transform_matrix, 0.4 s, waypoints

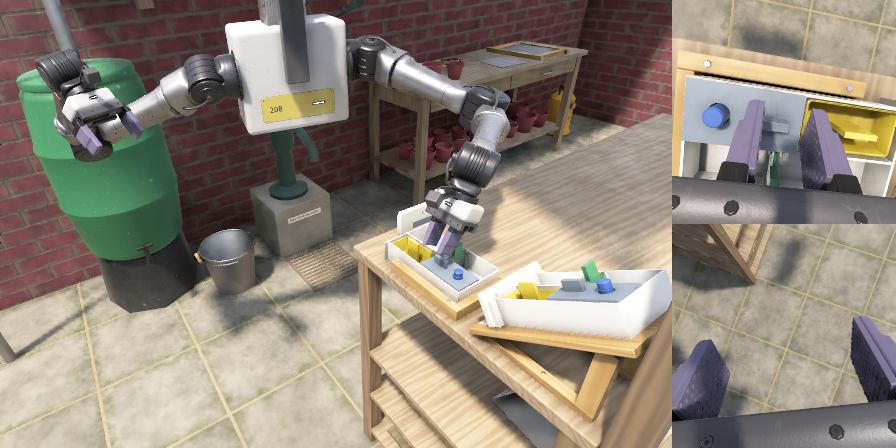R 273 -447 308, 49 42 -76, 68 -73 4, 94. L 637 139 104, 11 -45 -88, -97 -25 0, 30. Base. Camera 1256 -259 624, -81 24 -54, 32 95 -6
right matrix: 0.539 0.682 0.494 0.273 0.540 -0.730 0.419 -0.447 0.646 0.041 -0.762 0.308; gripper: 0.094
left matrix: 0.217 -0.969 0.115 0.637 -0.857 -0.246 -0.453 0.139 0.467 0.000 -0.884 0.104; gripper: 0.030
base: 0.000 0.000 0.000

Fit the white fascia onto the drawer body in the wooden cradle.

right matrix: 0.540 0.682 0.494 0.273 0.540 -0.730 0.419 -0.447 0.646 0.040 -0.762 0.307
left matrix: 0.223 -0.975 -0.001 0.531 -0.975 -0.223 0.011 0.186 -0.011 -0.001 -1.000 0.113
